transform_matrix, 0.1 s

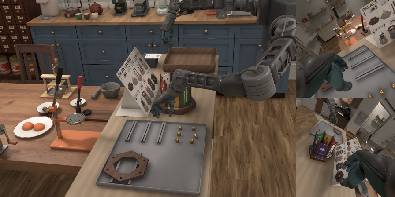R 574 -410 295, 0 0 -100, 50 87 0, 28, tips 15 26 124, 24 68 125, 6 69 125, -10 41 66. L 562 272 177, -5 -5 -100, -100 4 5, 42, tips 15 -19 124, 24 -75 126, 7 -76 126, -10 -40 66. Base. Camera 434 1578 988, 13 -87 -48, -99 -11 -7
right matrix: -0.868 0.497 0.003 0.574 0.497 0.868 -0.003 -0.410 -0.004 -0.001 -1.000 0.295; gripper: 0.028; thumb: 0.015 0.026 0.124; index: 0.024 0.068 0.125; middle: 0.006 0.069 0.125; ring: -0.010 0.041 0.066
left matrix: -0.038 -0.998 -0.052 0.562 -0.998 0.041 -0.053 0.272 0.055 0.050 -0.997 0.177; gripper: 0.042; thumb: 0.015 -0.019 0.124; index: 0.024 -0.075 0.126; middle: 0.007 -0.076 0.126; ring: -0.010 -0.040 0.066
base: 0.000 0.000 0.000

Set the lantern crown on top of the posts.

right matrix: -0.868 0.497 0.003 0.574 0.497 0.868 -0.003 -0.410 -0.004 -0.002 -1.000 0.296; gripper: 0.027; thumb: 0.015 0.025 0.124; middle: 0.006 0.068 0.124; ring: -0.010 0.040 0.065
left matrix: -0.056 -0.997 -0.058 0.583 -0.997 0.058 -0.045 0.332 0.048 0.055 -0.997 0.162; index: 0.024 -0.074 0.125; middle: 0.007 -0.076 0.125
